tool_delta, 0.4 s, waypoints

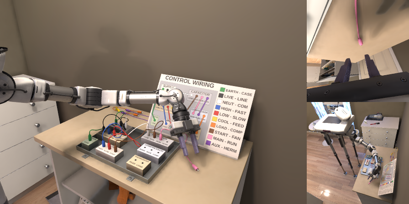R 147 486 671, 23 73 -64, 94 2 35, 36. Base. Camera 560, 0 39 92, 100 -1 0

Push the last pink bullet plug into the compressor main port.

R498508512491489494500 B500500500
